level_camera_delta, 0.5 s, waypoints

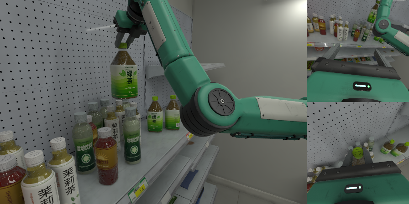R -115 -64 663, -49 60 63, 79 0 61, 32. L 154 146 63, -58 14 80, 79 -11 60, 110. Camera 415, 0 24 97, 100 1 0

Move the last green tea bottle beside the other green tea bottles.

R595526567500496500468 L500500500500500500500
